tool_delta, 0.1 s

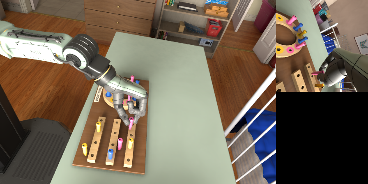R 43 492 370, 17 90 -41, 95 -4 29, 0, tips 19 42 148, 22 68 150, 8 52 80, -13 49 71. Camera 582, 9 70 71, 99 -13 0

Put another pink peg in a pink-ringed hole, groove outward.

R520499486491501483500t501510497i502490496m500501497r500501497
